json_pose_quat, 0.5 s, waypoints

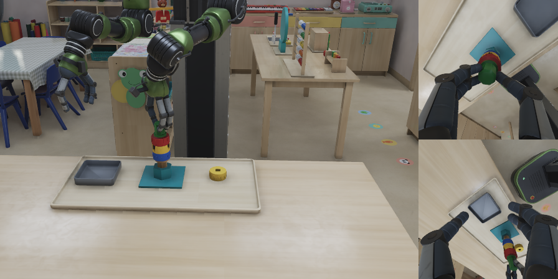R 488 -343 225, 0 0 -100, -86 50 0, 70, tips 0 -44 146, 12 43 147, -12 43 147. L 553 -86 186, 6 6 -100, -77 -64 -8, 21, tips 0 20 144, 12 -19 146, -12 -18 146. Base. Camera 1701 101 671, -91 -3 -42, -4 100 1
{"right": {"position": [0.488, -0.343, 0.225], "rotation": [0.000, 0.499, -0.867, 0.001], "gripper": 0.070, "thumb": [0.000, -0.044, 0.146], "index": [0.012, 0.043, 0.147], "middle": [-0.012, 0.043, 0.147]}, "left": {"position": [0.553, -0.086, 0.186], "rotation": [0.040, -0.905, 0.424, -0.015], "gripper": 0.021, "thumb": [0.000, 0.020, 0.144], "index": [0.012, -0.019, 0.146], "middle": [-0.012, -0.018, 0.146]}, "base": [0.000, 0.000, 0.000]}

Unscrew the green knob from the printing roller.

{"right": {"position": [0.489, -0.344, 0.225], "rotation": [-0.002, 0.499, -0.867, -0.003], "thumb": [0.000, -0.044, 0.145]}, "left": {"position": [0.551, -0.086, 0.186], "rotation": [0.039, -0.969, -0.242, 0.008], "gripper": 0.007, "thumb": [0.000, -0.002, 0.136], "index": [0.012, 0.001, 0.138], "middle": [-0.012, 0.000, 0.139]}}
